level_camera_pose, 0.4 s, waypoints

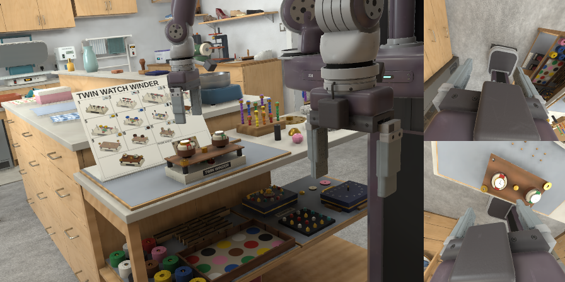R -85 202 1039, 0 100 0, 38 0 93, 94. L 171 206 498, 0 100 0, -60 0 80, 94. Base. Camera 401, -3 26 96, 99 10 0
R479551510500600500538500593094 L543551374500600500440500580094 B500500500

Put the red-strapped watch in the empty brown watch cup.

done
